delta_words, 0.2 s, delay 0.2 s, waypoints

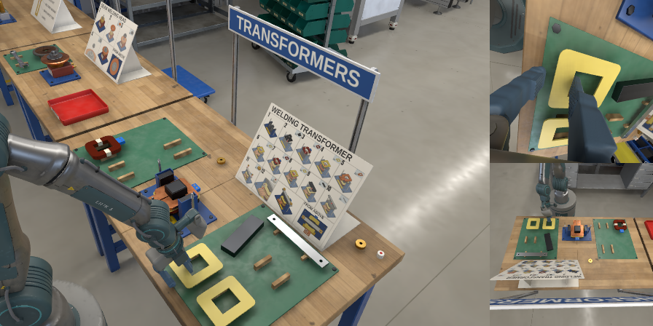R -123 899 634, 22 96 18, 74 -29 61, 44. Base. Camera 929, 3 63 77, 100 -4 0

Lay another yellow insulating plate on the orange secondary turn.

R right 0 tipaway 0 close 44 B500499500
